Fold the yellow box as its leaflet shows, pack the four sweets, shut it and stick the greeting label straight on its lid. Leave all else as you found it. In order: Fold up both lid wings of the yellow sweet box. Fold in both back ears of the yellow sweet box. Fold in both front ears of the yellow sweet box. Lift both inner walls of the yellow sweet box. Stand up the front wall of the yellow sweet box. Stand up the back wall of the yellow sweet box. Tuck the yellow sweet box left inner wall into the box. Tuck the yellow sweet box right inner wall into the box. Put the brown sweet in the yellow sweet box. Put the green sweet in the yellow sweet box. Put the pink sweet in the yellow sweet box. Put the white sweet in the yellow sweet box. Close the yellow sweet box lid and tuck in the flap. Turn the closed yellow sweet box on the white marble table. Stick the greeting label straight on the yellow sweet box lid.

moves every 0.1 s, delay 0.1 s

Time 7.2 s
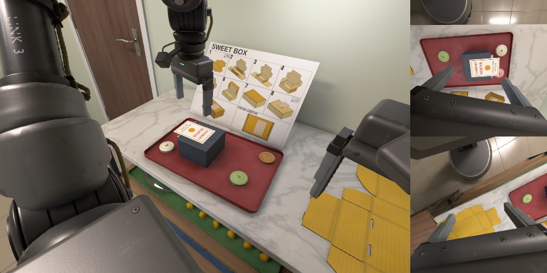C538 R543556277500600500436500577110e585488231 L489570369500600500436500577110e432490343 E550539

hold
R500498500 L500498500
R500495500e500495500 L500495500e500495500
R500489500e500489500 L500489500e500489500
R500483499e501483501 L500483499e500483501
R500478499e500479500 L500478499e500479500
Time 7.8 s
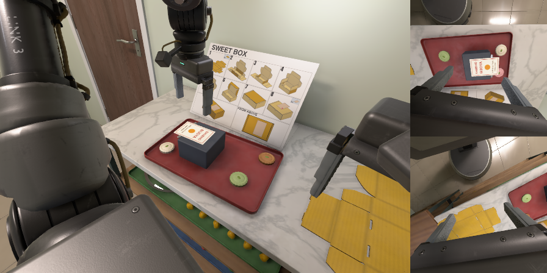C538 R543555277500600500436500577110e585488231 L489570369500600500436500577110e432490343 E550539

R500474499e499475498 L500473500e500475498
R500472500e498474498 L500472500e501474498
R500473500e498474499 L500473500e500475498
R500475500e499476500 L500476499e500476500
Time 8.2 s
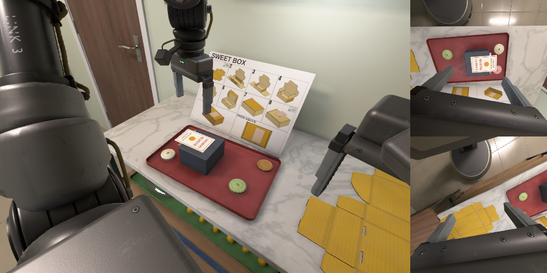C538 R543554277500600500436500577110e585488230 L489569369500600500436500577110e432490343 E550539

R500477500e500476500 L500476500e500476500
R500477500e500477500 L500477500e500476500
R500476500e500477500 L500476500e500477500
R500477499e500477500 L500477499e500477500
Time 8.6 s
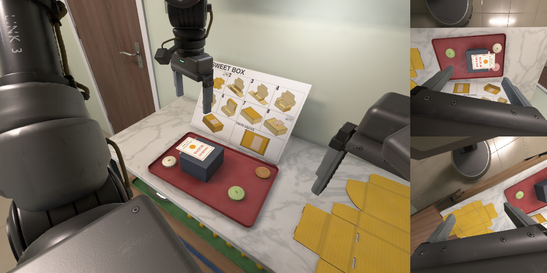C538 R543554277500600500436500577110e584487230 L489568369500600500436500577110e432489342 E550539

R500477499e500476500 L500476499e500477500
R500478500e501477500 L500478500e500477501
R500477500e500477500 L500477500e500477501
R500476500e500477500 L500477500e500477500
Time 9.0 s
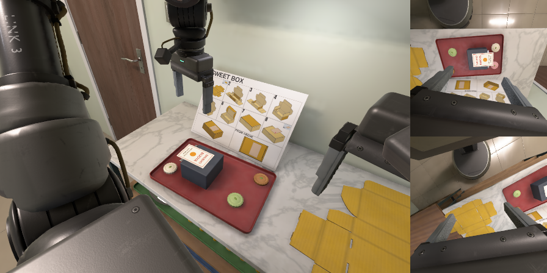C538 R543554277500600500436500577110e584487230 L489568369500600500436500577110e432489343 E550539

R500476500e500477500 L500476500e500477499
R500477500e500477500 L500477500e500477500
R500478500e501477500 L500477500e500477501
R500477499e500477500 L500477499e500476500
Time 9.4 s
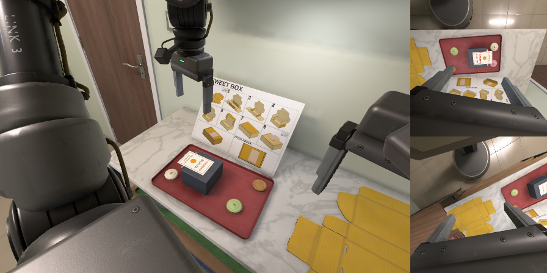C538 R543554277500600500436500577110e584487230 L489568369500600500436500577110e432489342 E550539

R501477500e501477500 L500477499e500477500
R500477500e500477500 L500477500e500477500
R500478500e501477500 L500477500e500477501
R500480499e502479502 L500480500e500478502
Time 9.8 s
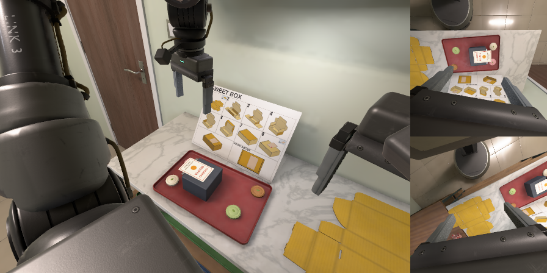C538 R543554277500600500436500577110e584487230 L489568369500600500436500577110e432490343 E550539

R500484499e503482503 L500484500e500481503
R500490500e502489502 L500491500e500489502
R500496500
hold
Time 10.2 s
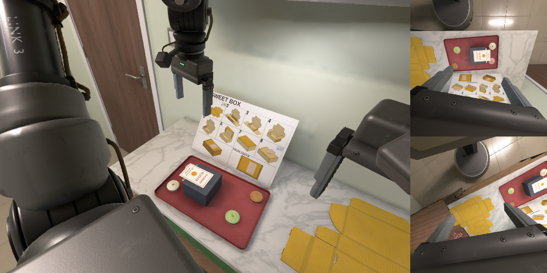C538 R543556277500600500436500577110e585488231 L489570369500600500436500577110e432490344 E550539

hold
hold
hold
B498500495
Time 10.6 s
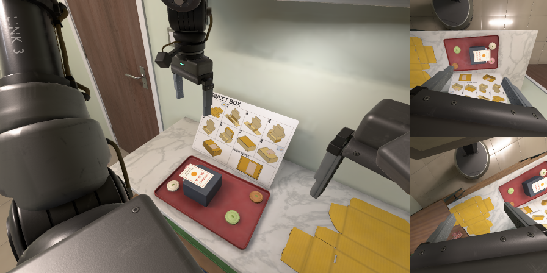C538 R543556277500600500436500577110e585488231 L489570369500600500436500577110e432490343 E550539

B495500485
B491500472
L501499498 B487500460
R501499497 L502498497 B483501449
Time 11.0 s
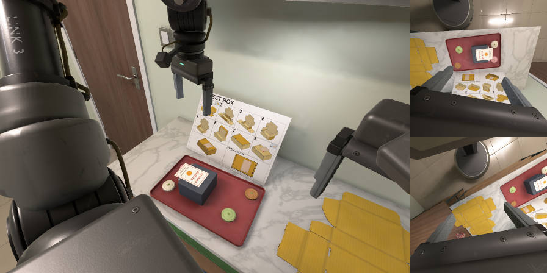C538 R543556277500600500436500577110e586488232 L489570369500600500436500577110e431490342 E550539

B480501439
B478501430
R500500499 L501500499 B476502425
B474502420
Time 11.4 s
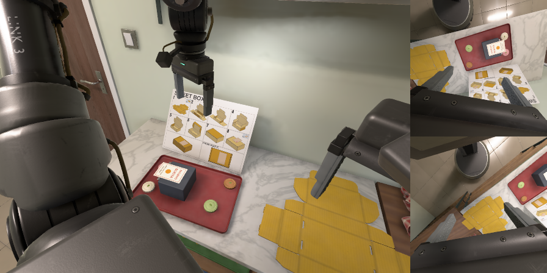C538 R543555277500600500436500577110e586488234 L489570369500600500436500577110e429490343 E550539

R500500499 B473502420
B474502421
B475502422
B476502426
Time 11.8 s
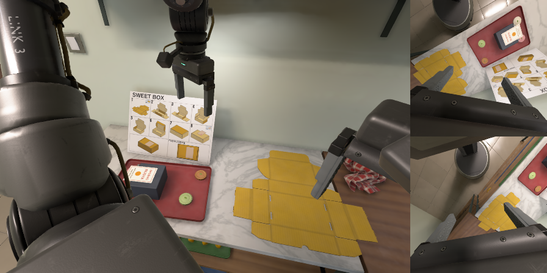C538 R543556277500600500436500577110e586488235 L490570369500600500436500577110e430490343 E550539

B477502433
L499500501 B480501440
B483501450
B487501461
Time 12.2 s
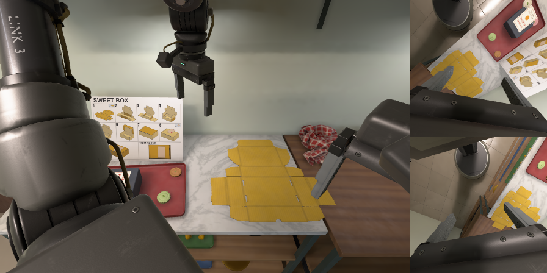C538 R543556277500600500436500577110e586488233 L490570369500600500436500577110e431490343 E550539

L499500501 B491501473
R500500502 B496501485
L499501501 B503500494
R499500502 L499501501 B513500495
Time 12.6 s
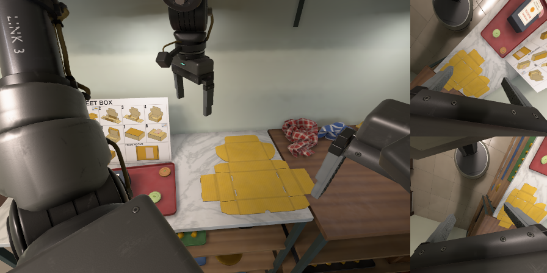C538 R543555277500600500436500577110e586488231 L489570369500600500436500577110e432490344 E550539

B525500491
B538500484
B549499479
R507502503 L507501503 B558499475
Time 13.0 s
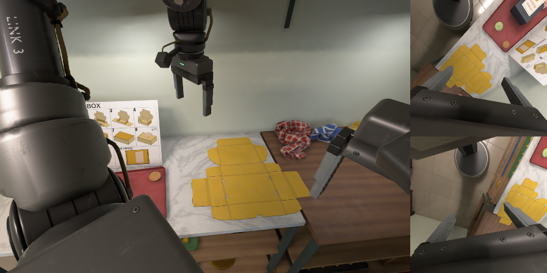C538 R543555277501600500436500577110e585488231 L489570369501600500436500577110e430490342 E550539

B563499474
B567499473
B568498472
B565498474
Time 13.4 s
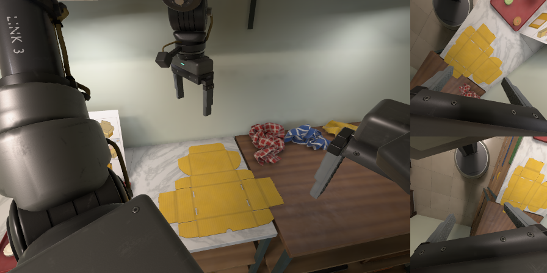C538 R543556277500600500436500577110e582488230 L489570369500600500436500577110e428490340 E550539

B559499477
B552499481
B543499483
B530499488
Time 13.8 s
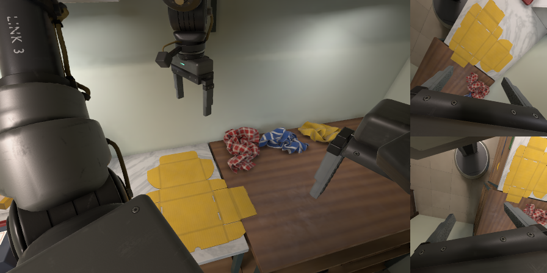C538 R543556277500600500436500577110e583488230 L489570369500600500436500577110e428490341 E550539

B517500494
B507500500
B501500508
B499500518
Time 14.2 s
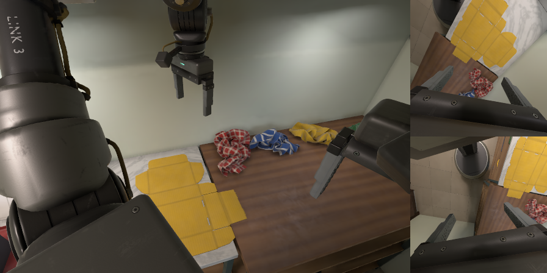C538 R543556277500600500436500577110e585488231 L489570369500600500436500577110e432490343 E550539

B498500529
R500500502 L499501501 B498500538
B499500546
L498500500 B499500554
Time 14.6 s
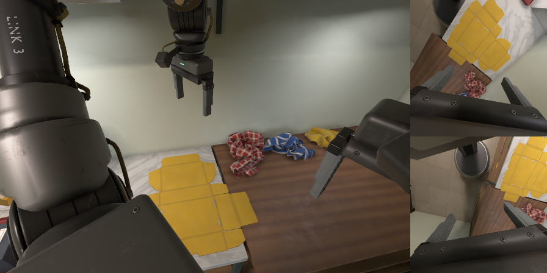C538 R543556277500600500436500577110e585488229 L489570369500600500436500577110e433490344 E550539

B498500562
L498499499 B498500568
B498500573
L499500500 B498500578
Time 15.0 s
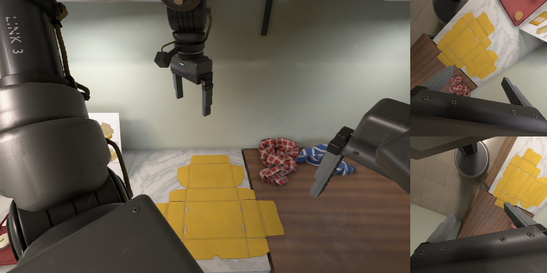C538 R543555277500600500436500577110e585488229 L489570369500600500436500577110e435490345 E550539

R500500500 B497500582
B497500584
B497500585
B498500585
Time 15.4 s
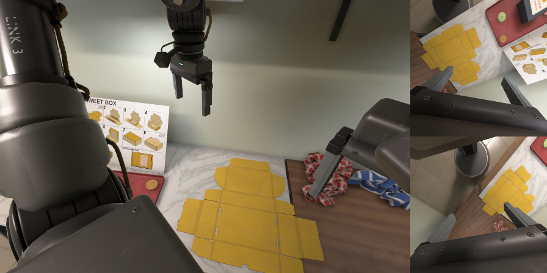C538 R543556277500600500436500577110e585488228 L489570369500600500436500577110e435490345 E550539

B498500586
B498500583
B497500579
B498500575
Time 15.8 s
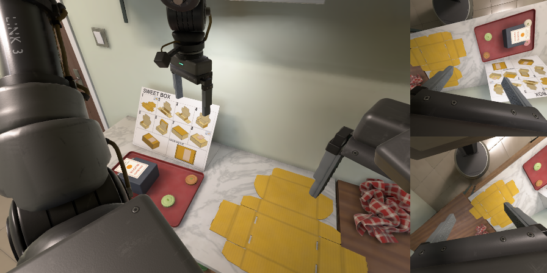C538 R543555277500600500436500577110e585488228 L489570369500600500436500577110e435490345 E550539

B498500570
B498500564
B498500556
B499500548
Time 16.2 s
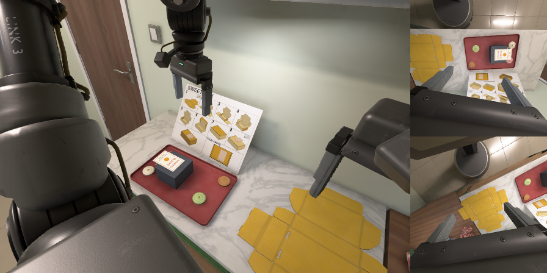C538 R543555277500600500436500577110e586488229 L489570369500600500436500577110e434490344 E550539

B499500539
L502499499 B499500530
B499500521
R501500499 L502500499 B499500510
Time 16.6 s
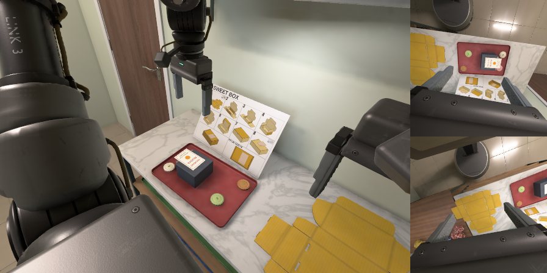C538 R543555277500600500436500577110e585488230 L489570369500600500436500577110e432490343 E550539

R502500499
L502500500
hold
hold
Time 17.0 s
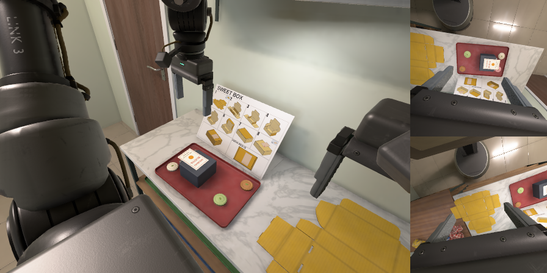C538 R543555277500600500436500577110e585488231 L489570369500600500436500577110e432490343 E550539

hold
hold
hold
hold
hold
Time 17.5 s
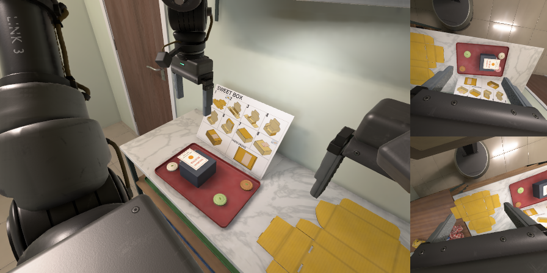C538 R543555277500600500436500577110e585488231 L489570369500600500436500577110e432490343 E550539

E490504
E465513
E431525
E400536
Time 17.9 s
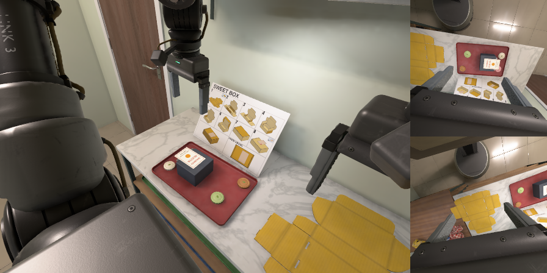C539 R541555279500600500433500575110e585488234 L484570369500600500433500575110e427490341 E548540

E383542
E384542
E404535
E439522
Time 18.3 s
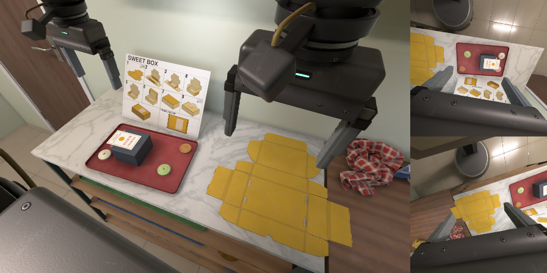C548 R516552294500600500408500539110e574485273 L426566352500600500408500539110e386487302 E523549

hold
hold
hold
hold
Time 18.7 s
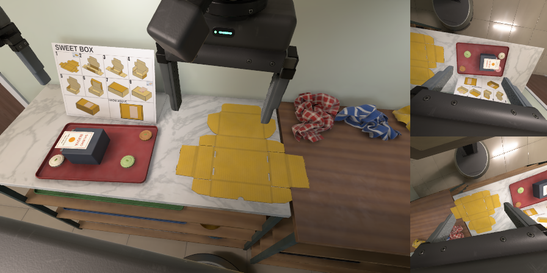C552 R502550298500600500402500519110e564483289 L402565335500600500402500519110e374485279 E511553

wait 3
L499500500
L496501500501500499500
L492502500502501498500
L486504500502501496500
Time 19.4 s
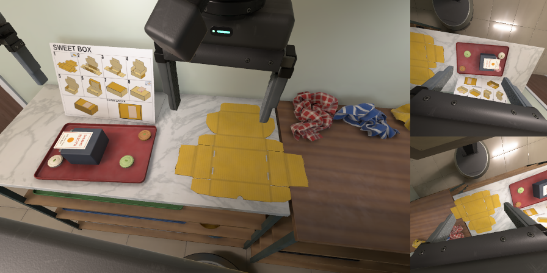C552 R502550298500600500402500519110e563483289 L400565335501600501402501519110e373486278 E511553

L482506500503502495500e482513487
L478510500504503493500e477518483
L476514500505504492500e473523481
L475518500506505491500e470529481
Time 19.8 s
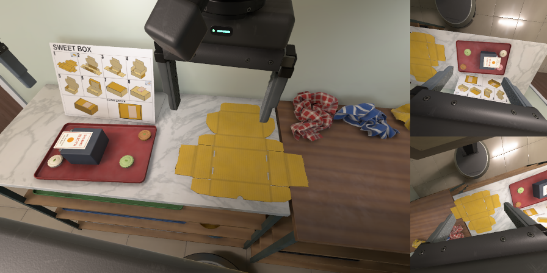C552 R502550298500600500402500519110e563483289 L393568335509599505403507523110e366490273 E511553

L475523500507506491500e469535481
L477530501507507490500e468542483
L481536503508509489500e469549486
L488542505509512489500e471555490
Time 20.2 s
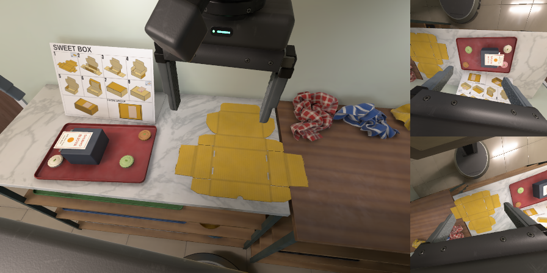C552 R502550298500600500402500519110e564483289 L384578335523597512407518532110e354504266 E511553

L497548507509514489500e474561495
L508554510510516489500e479565502
L519556515511519490500e485567511
L532557519512522491500e492570521
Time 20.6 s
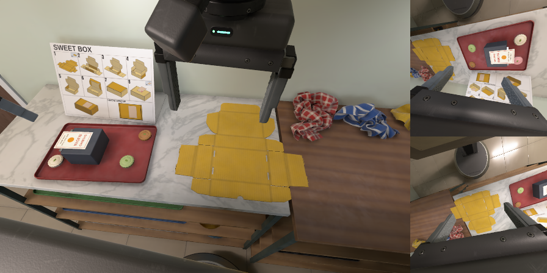C552 R502550298500600500402500519110e564483289 L384597338540590518419526552110e344527264 E511553

L545555522513525492500e499567531
L558552524514528493500e507565538
L567546526515530495500e516556545
L577540526517533497500e524548553
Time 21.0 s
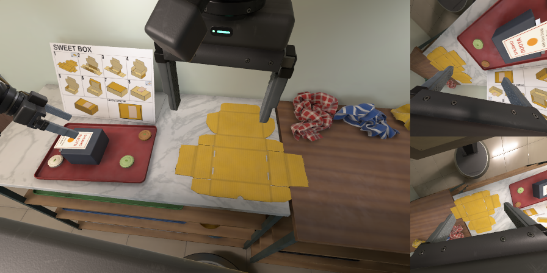C552 R502550298500600500402500519110e564483289 L402618347556581516445522580110e343553274 E511553

L583533525519535499500e531537558
L586526523520536501500e538528561
L587519521522538504500e545517564
L583513518523538506500e549506562
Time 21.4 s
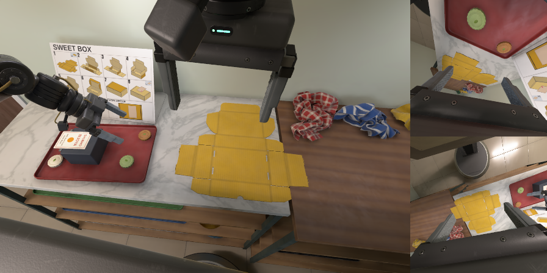C552 R502550298500600500402500519110e564483289 L434630356563578507489500599110e355569297 E511553

L577508515524538508500e552494559
L570504514524538510500e554484554
L561500514525537512500e556475550
L552497514525536514500e555469542
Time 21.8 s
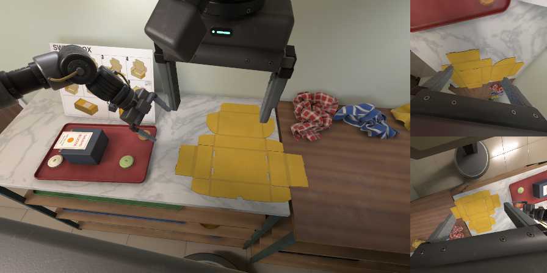C552 R502551298500600500402500519110e563483289 L463634363556583501541471586110e375568320 E511553

L543495514525535515500e554464536
Re500501500 L535493516524532516500e553460529
L525491518523529517500e550459522
L519488520522527517500e545457516
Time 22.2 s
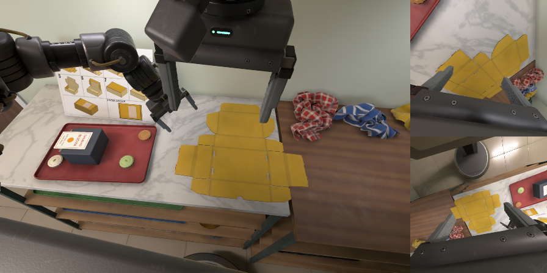C552 R502550298500600500402500519110e563483289 L479632369540591508579461547110e395555335 E511553

L512487520519524516500e542462511
L508486520517521515500e535465506
L505485519516518514500e533469504
L503487517513514513500e528472501
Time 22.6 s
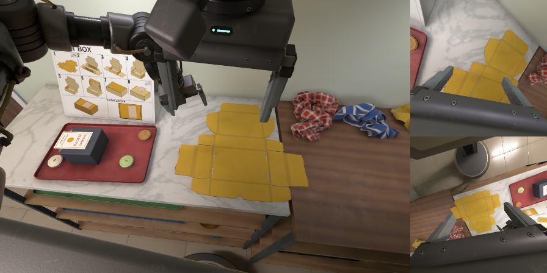C552 R502550298500600500402500519110e563483289 L483627377525594522596473509110e412540340 E511553

L501488514511511511500e522478500
L500490511508509508500e517483499
L500492508506506505500
L500496504503503503500
